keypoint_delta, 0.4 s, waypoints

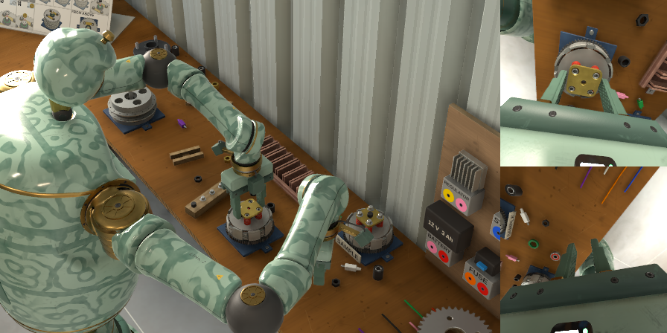R 97 1212 1074, 0 100 0, -18 0 -98, 26. L -48 1280 1339, 0 100 0, 82 0 57, 55. Base. Camera 1363, -2 65 76, 100 4 0

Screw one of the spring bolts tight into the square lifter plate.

R500500500 L499494500506499504496500497 B500500500
